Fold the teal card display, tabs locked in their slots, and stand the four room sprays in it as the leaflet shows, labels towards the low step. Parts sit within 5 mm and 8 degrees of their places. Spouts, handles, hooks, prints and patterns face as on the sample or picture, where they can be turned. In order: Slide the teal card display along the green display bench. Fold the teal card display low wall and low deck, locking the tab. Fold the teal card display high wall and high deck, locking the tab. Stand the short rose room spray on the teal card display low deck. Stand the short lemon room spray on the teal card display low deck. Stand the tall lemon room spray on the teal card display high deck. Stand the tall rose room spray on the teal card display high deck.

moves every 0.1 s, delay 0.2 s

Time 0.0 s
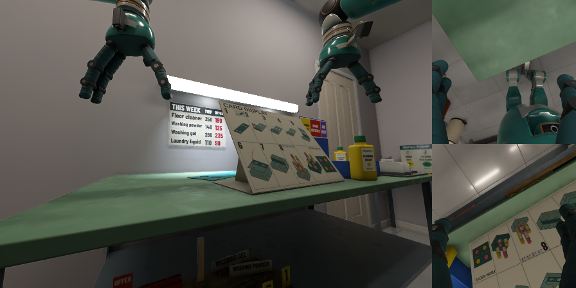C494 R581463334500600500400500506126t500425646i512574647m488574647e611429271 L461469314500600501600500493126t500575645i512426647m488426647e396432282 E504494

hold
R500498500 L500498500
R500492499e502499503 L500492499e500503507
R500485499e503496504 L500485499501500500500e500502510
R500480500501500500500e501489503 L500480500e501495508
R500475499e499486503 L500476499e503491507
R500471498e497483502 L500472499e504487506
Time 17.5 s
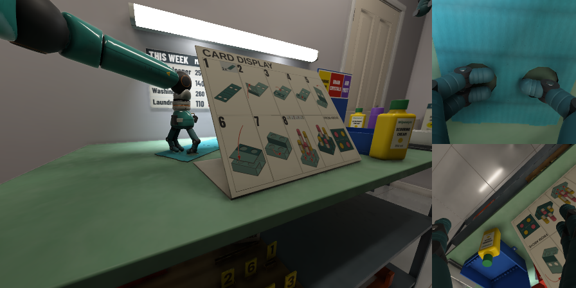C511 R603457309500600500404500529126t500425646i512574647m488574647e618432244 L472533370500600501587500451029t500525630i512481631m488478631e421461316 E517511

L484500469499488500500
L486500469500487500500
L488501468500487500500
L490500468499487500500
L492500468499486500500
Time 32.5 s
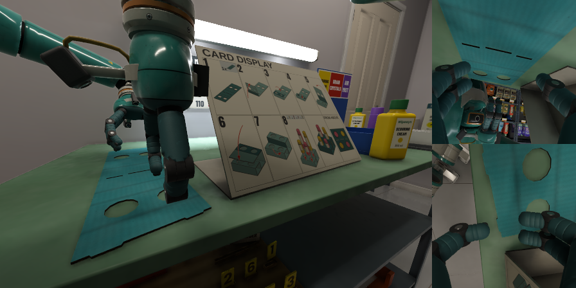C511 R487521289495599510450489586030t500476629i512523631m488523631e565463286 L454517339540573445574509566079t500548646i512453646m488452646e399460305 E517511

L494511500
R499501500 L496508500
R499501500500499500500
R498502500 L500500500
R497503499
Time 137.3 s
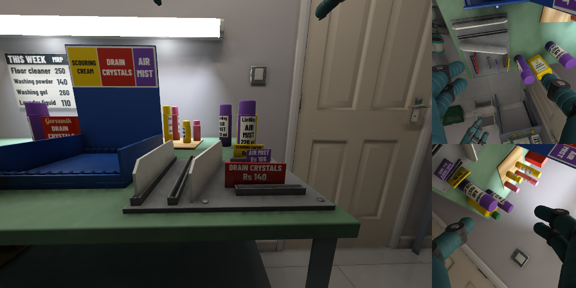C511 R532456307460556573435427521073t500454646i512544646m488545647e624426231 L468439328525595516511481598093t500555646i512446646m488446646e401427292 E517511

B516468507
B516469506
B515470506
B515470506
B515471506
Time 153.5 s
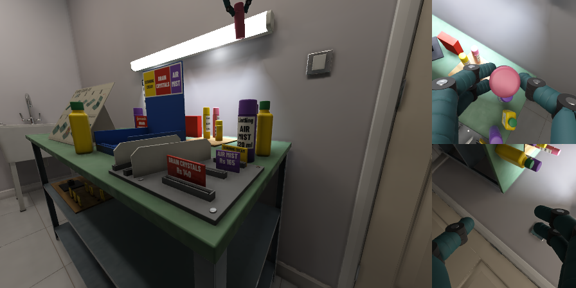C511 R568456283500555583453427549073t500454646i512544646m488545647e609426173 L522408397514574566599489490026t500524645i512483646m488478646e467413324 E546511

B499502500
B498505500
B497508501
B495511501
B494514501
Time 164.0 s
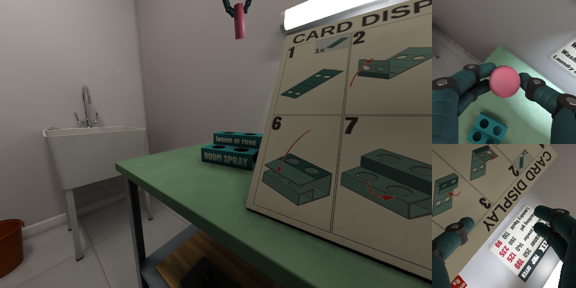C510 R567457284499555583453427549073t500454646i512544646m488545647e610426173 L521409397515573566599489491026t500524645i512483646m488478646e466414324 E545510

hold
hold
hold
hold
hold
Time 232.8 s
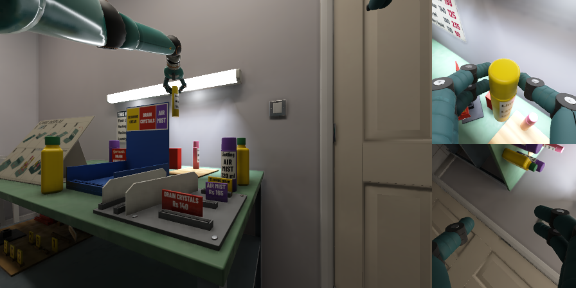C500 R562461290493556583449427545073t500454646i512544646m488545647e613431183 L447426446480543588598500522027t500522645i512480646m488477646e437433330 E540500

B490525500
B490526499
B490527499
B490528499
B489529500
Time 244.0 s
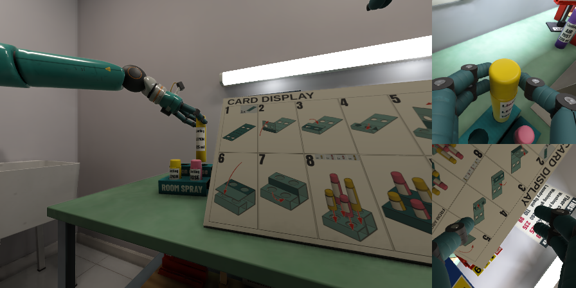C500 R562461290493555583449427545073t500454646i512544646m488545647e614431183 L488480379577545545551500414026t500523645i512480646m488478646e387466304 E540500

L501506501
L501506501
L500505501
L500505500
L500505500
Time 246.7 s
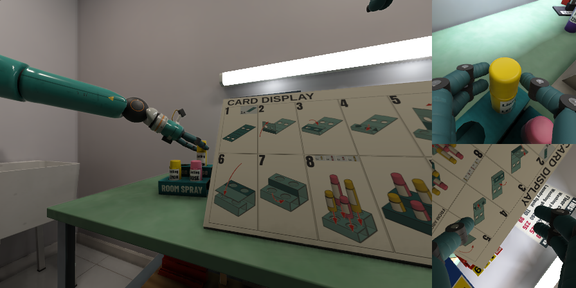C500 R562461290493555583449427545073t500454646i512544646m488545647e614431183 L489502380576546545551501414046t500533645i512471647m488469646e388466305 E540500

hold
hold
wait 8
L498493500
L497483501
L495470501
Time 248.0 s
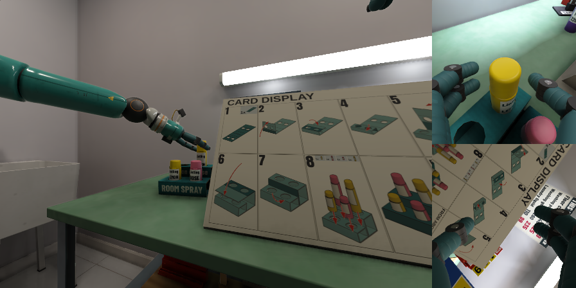C500 R562461289493555583449427545073t500454646i512544646m488545647e614431183 L489502380576546545551501414059t500539645i512462646m488462646e387466304 E540500

L492460501500499500500e497504495
L491453502500497500500e498501496
L491451504500495501500e500498500
L491451506500493501500e502495503
L493451507500492500500e505490506
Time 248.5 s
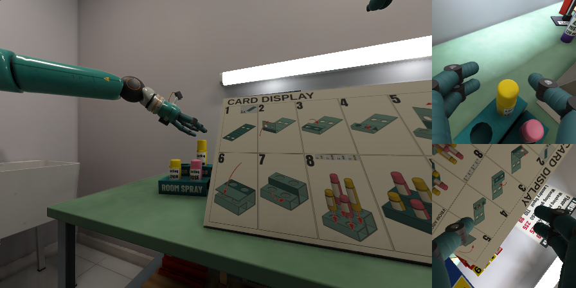C500 R562461290493556583449427545073t500454646i512544646m488545647e614431183 L485482381575546548553501415059t500539645i512462646m488462646e387465303 E540500

L494453509500490501500e508488510
L495452513500489501500e511487514
L496453517500487501500
L498456520500485501500
L502462523500484501500
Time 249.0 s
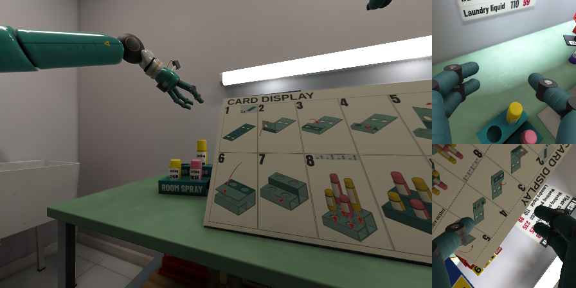C500 R562461290493555583449427545073t500454646i512544646m488545647e614431183 L481455386565547560567501426059t500539645i512462646m488462646e392459309 E540500

L505469526500483502500
L508478526500482502500
L511485525500482501500
L513492522500483501500
L514497518500484501500
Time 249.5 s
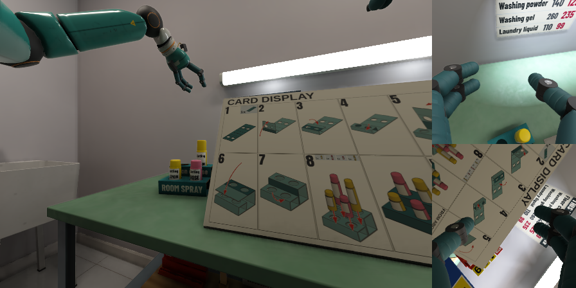C500 R562461290493556583449427545073t500454646i512544646m488545647e614431183 L483438399542549576587503451059t500539645i512462646m488462646e406448320 E540500

L514499513500488501500
L513500508500493501500
L507501503
hold
L500500500
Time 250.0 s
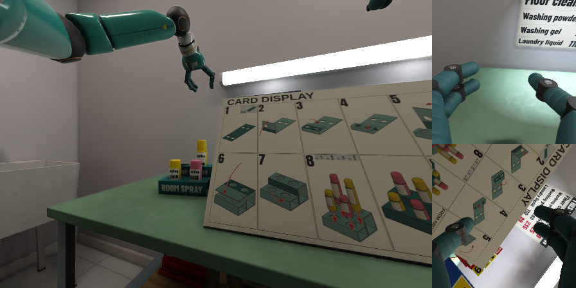C500 R562461290493556583449427545073t500454646i512544646m488545647e614431183 L489437407524551583595504470059t500539645i512462646m488462646e418443326 E540500

hold
hold
B501499500
B501497500
L500500500 B502494500
B504491500
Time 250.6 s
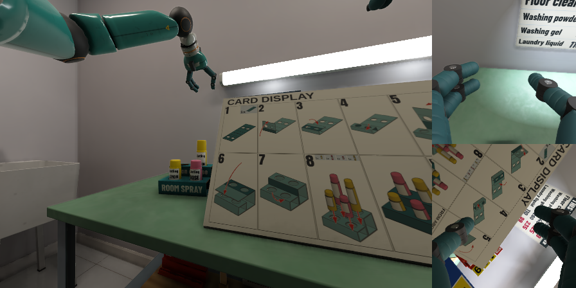C500 R562461290493555583449427545073t500454646i512544646m488545647e614431183 L490437407524550583595504470059t500539645i512462646m488462646e418443326 E540500

B505489500
B505487499
B506485499
B507483500
B508481500
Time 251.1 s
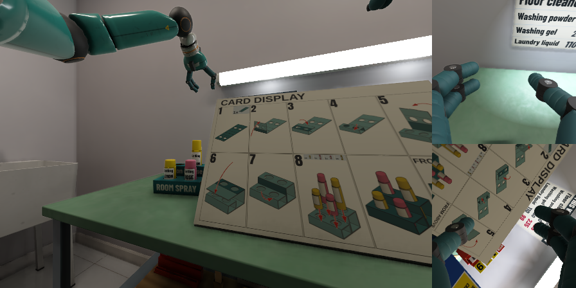C500 R562461290493556583449427545073t500454646i512544646m488545647e615431183 L489437407524550583595504470059t500539645i512462646m488462646e419443326 E540500

B509478500
B510476499
B511475499
B512473499
B513471500
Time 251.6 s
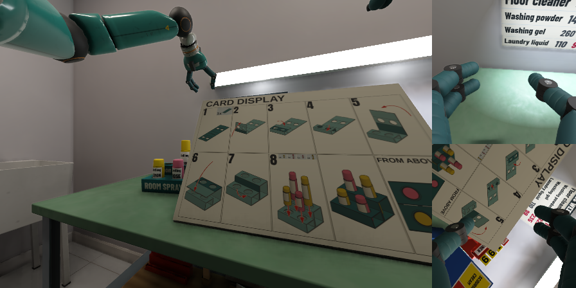C500 R562461290493555583449427545073t500454646i512544646m488545647e615431183 L489437407524550583595504470059t500539645i512462646m488462646e419443326 E540500

B513469500
B513468499
B514467499
B515466499
B515464499
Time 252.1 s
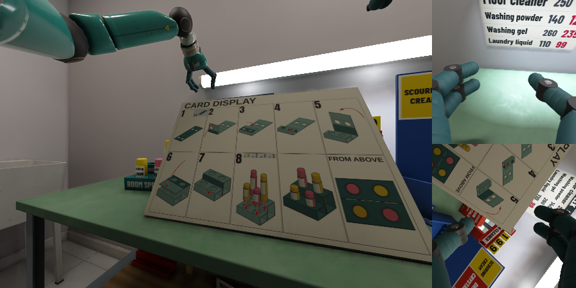C500 R562461290493555583449427545073t500454646i512544646m488545647e616431183 L489437407524550583595504470059t500539645i512462646m488462646e420443326 E540500

B516463499
B516462499
B516461499
B516461499
B517461499
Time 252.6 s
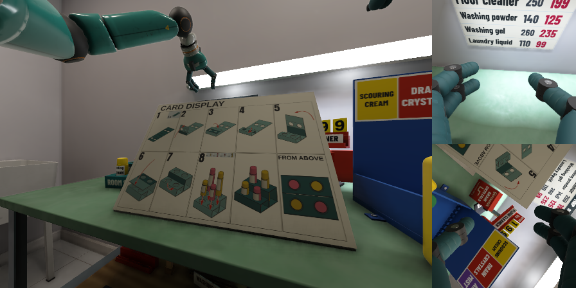C500 R562461290493556583449427545073t500454646i512544646m488545647e616431182 L489437407524550583595504470059t500539645i512462646m488462646e420443326 E540500

B517461499
B517460499
B517460499
B517460500
B517460500
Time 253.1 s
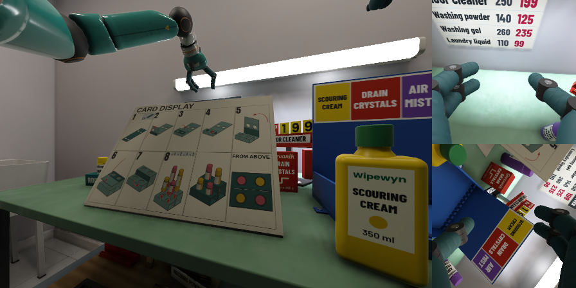C500 R562461290493556583449427545073t500454646i512544646m488545647e616431182 L489437407524550583595504470059t500539645i512462646m488462646e420443326 E540500

B516461499
B516461499
B516462499
B516463499
B515464499
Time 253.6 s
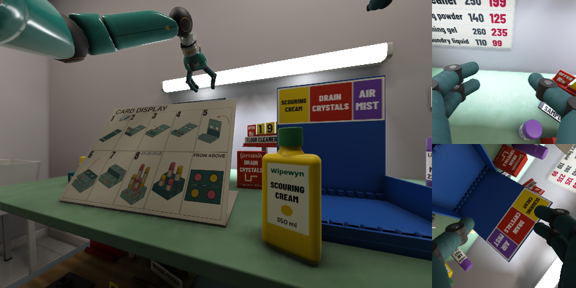C500 R562461290493555583449427545073t500454646i512544646m488545647e616431183 L489437407524550583595504470059t500539645i512462646m488462646e420443326 E540500

B515465499
B514466499
B514468499
B513469499
B512471500
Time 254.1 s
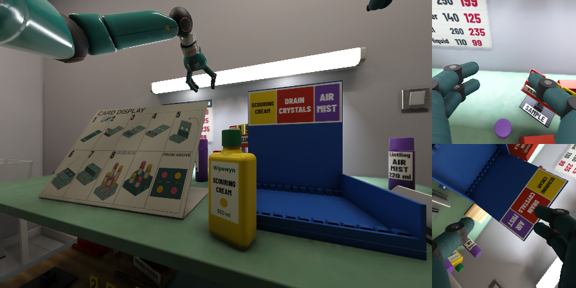C500 R562461290493555583449427545073t500454646i512544646m488545647e615431183 L489437407524550583595504470059t500539645i512462646m488462646e419443326 E540500

B512473500
B511474499
B510476499
B509478500
B509480500
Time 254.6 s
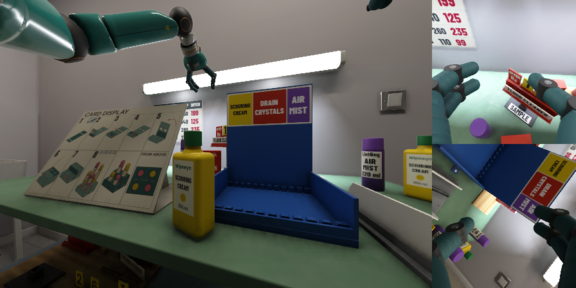C500 R562461290493556583449427545073t500454646i512544646m488545647e615431183 L489437407524550583595504470059t500539645i512462646m488462646e419443326 E540500

B508482499
B507484499
B506486500
B504489500
B503491500
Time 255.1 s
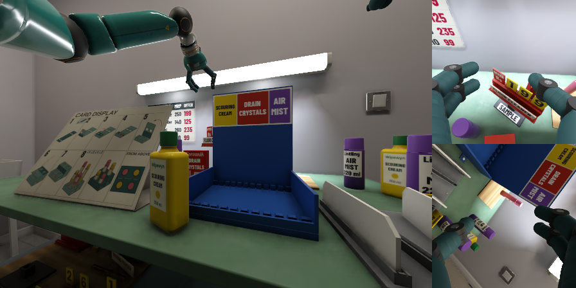C500 R562461290493555583449427545073t500454646i512544646m488545647e614431183 L490437407524550583595504470059t500539645i512462646m488462646e418443326 E540500

B503494500
B502496500
hold
B501498500
B502496500
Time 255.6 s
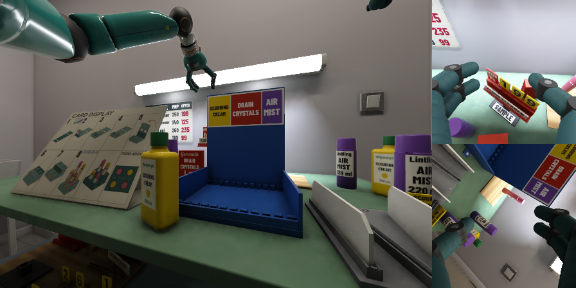C500 R562461290493556583449427545073t500454646i512544646m488545647e614431183 L490437407524550583595504470059t500539645i512462646m488462646e418443326 E540500

B503493501
B505490501
B507487501
B508484501
B509481501
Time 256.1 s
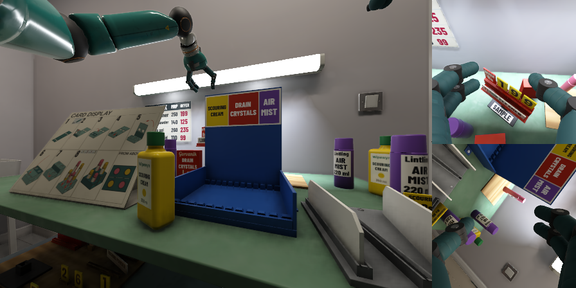C500 R562461290493555583449427545073t500454646i512544646m488545647e615431183 L489437407524550583595504470059t500539645i512462646m488462646e419443326 E540500

B510479502
B512477502
B513474502
B514472502
B515470503
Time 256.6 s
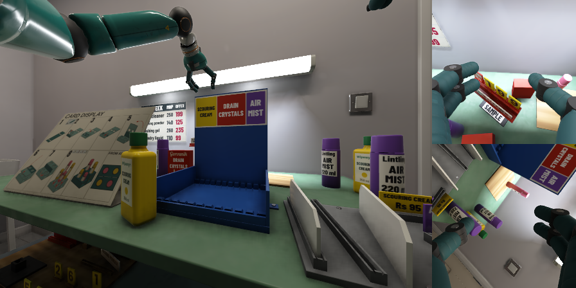C500 R562461290493555583449427545073t500454646i512544646m488545647e616431183 L489437407524550583595504470059t500539645i512462646m488462646e419443326 E540500

B516468503
B517466503
B517465502
B518463503
B518462503
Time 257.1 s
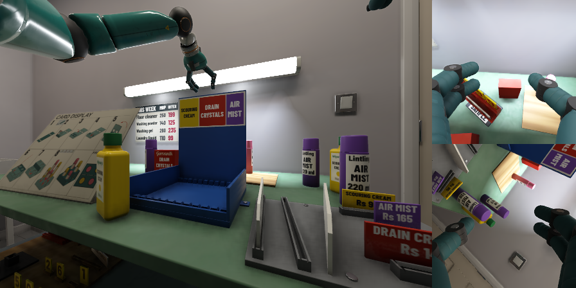C500 R562461290493556583449427545073t500454646i512544646m488545647e616431183 L489437407524550583595504470059t500539645i512462646m488462646e420443326 E540500

B519462503
B519462503
B519461503
B520461503
B520461503
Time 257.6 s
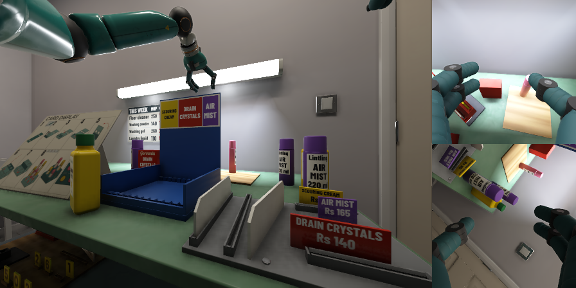C500 R562461290493556583449427545073t500454646i512544646m488545647e616431183 L489437407524550583595504470059t500539645i512462646m488462646e420443325 E540500

B519461503
B518462503
B518463503
B518464503
B518465503
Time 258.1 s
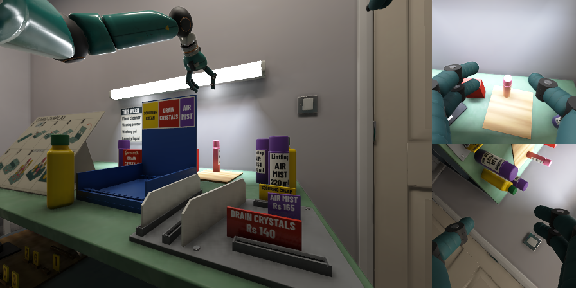C500 R562461290493555583449427545073t500454646i512544646m488545647e616431183 L489437407524550583595504470059t500539645i512462646m488462646e420443326 E540500

B517466503
B516468503
B515470502
B514472502
B512474502
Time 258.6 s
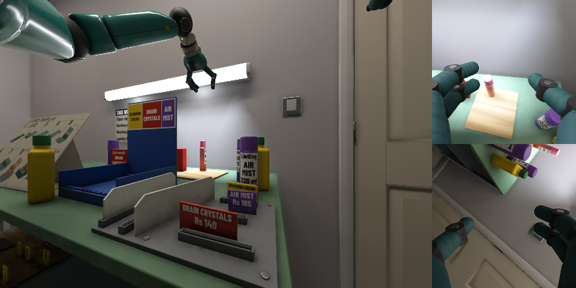C500 R562461290493555583449427545073t500454646i512544646m488545647e615431183 L490437407524550583595504470059t500539645i512462646m488462646e419443326 E540500

B511477502
B510479502
B509482502
B508484501
B507487501
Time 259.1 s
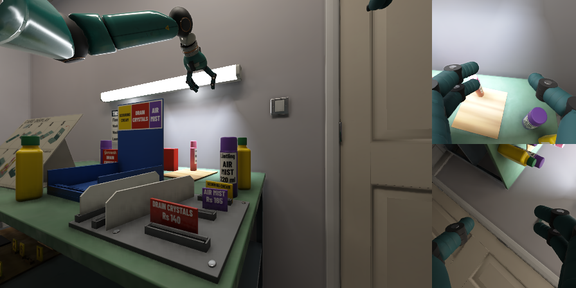C500 R562461290493555583449427545073t500454646i512544646m488545647e615431183 L489437407524550583595504470059t500539645i512462646m488462646e419443326 E540500

B505490501
B503493501
B502496500
hold
hold
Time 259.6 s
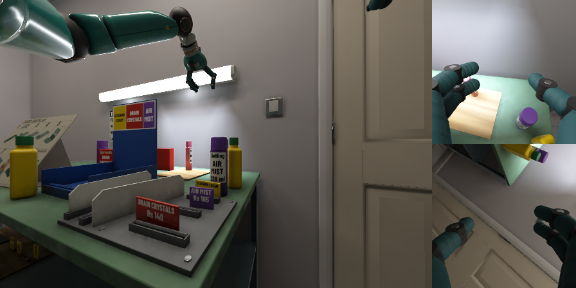C500 R562461290493555583449427545073t500454646i512544646m488545647e614431183 L489437407524550583595504470059t500539645i512462646m488462646e418443326 E540500

hold
hold
hold
hold
hold
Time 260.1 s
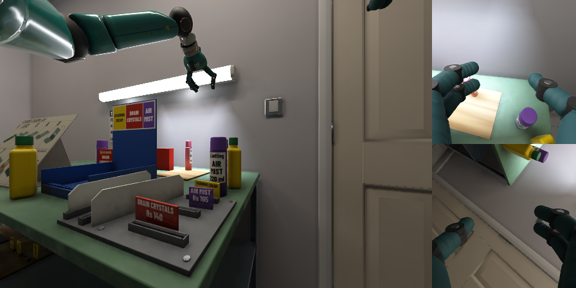C500 R562461290493555583449427545073t500454646i512544646m488545647e614431183 L489437407524550583595504470059t500539645i512462646m488462646e418443326 E540500

L496502499500496500500
L493505500501492499500
L490515507502487499500
L487525515502484499500
L486533521502484499500
L485537525502485499500
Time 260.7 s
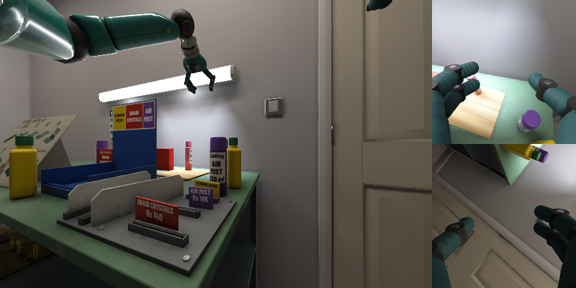C500 R562461290493555583449427545073t500454646i512544646m488545647e614431183 L486441409512549587599503484059t500539645i512462646m488462646e418444327 E540500

L485539527502485499500
L486539527502486499500
L486539528502487499500
L487539529502488500500
L487539529502487500500e521507511
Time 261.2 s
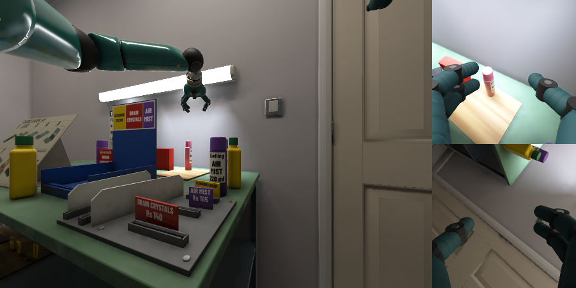C500 R562461290493555583449427545073t500454646i512544646m488545647e614431183 L478460422490546588599501510059t500539645i512462646m488462646e422448330 E540500

L487537529502487500500e524507511
L487534528501489500500
L489532526501492500500
L492523520501495500500
L495514512
